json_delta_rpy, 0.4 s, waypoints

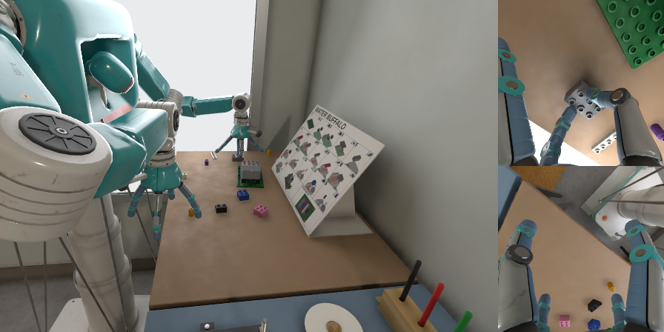R 272 -201 111, 0 1 -100, 0 100 1, 126, tips 0 -73 123, 72 0 123, 0 72 123, -72 0 123. L 455 355 31, 1 0 -100, 13 -99 0, 21, tips 0 17 123, 95 0 110, 0 -17 123, -95 0 109. Base. Camera 410 -724 478, 7 90 -42, 100 -5 6

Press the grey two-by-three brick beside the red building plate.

{"right": {"position": {"x": 0.2, "y": 0.1, "z": -0.3}, "rotation": {"roll": -0.6, "pitch": 0.1, "yaw": 0.1}}, "left": {"position": {"x": 0.5, "y": 0.7, "z": 0.1}, "rotation": {"roll": -0.4, "pitch": -0.4, "yaw": 0.5}, "grip": 0.03, "thumb": {"thumb_x": 0.0, "thumb_y": -5.0, "thumb_z": 0.0}, "index": {"index_x": 1.0, "index_y": 0.0, "index_z": -1.0}, "middle": {"middle_x": 0.0, "middle_y": 5.0, "middle_z": 0.0}, "ring": {"ring_x": -1.1, "ring_y": 0.0, "ring_z": -0.6}}, "base": {"forward": -0.9, "left": 0.0, "turn_left": 0.0}}
